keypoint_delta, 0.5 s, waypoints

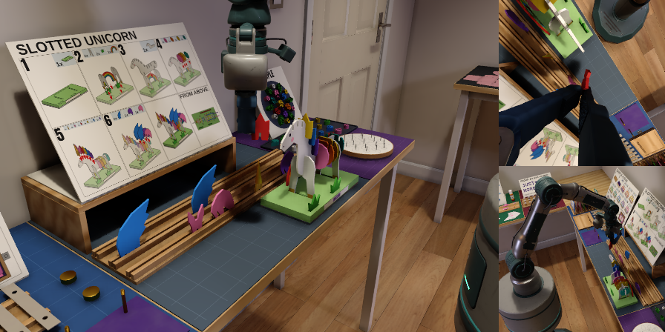R -4 256 741, -1 100 -2, -3 -2 -100, 3. Base. Camera 471, 0 41 91, 100 0 0

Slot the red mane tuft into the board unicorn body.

R581461577507500494495500506 B500500500
